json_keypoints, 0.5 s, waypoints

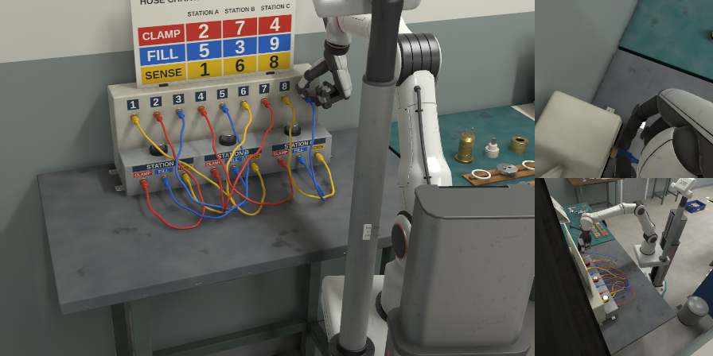R 722 182 171, 13 67 -73, 23 -74 -64, 0, tips 24 54 154, 31 83 157, 9 65 89, -14 62 79, -31 60 72. Base. Camera -1064 387 926, 87 -5 -49, -5 -100 2
{"arm": {"points": [706.5, 101.6, 258.5, 719.7, 189.6, 177.4, 724.4, 174.9, 164.7], "thumb": [24.3, 53.6, 153.7], "index": [30.7, 82.6, 157.5], "middle": [9.2, 64.6, 89.0], "ring": [-14.3, 61.6, 78.7], "little": [-31.3, 59.8, 71.6]}, "base": [0.0, 0.0, 0.000]}

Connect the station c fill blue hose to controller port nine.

{"arm": {"points": [708.9, 103.4, 258.7, 722.0, 191.5, 177.6, 726.7, 176.8, 164.9], "thumb": [26.6, 71.5, 144.0], "index": [29.4, 61.7, 144.2], "middle": [9.3, 64.1, 88.4], "ring": [-14.6, 61.7, 78.0], "little": [-30.9, 59.8, 71.8]}, "base": [-0.7, -0.3, -0.001]}
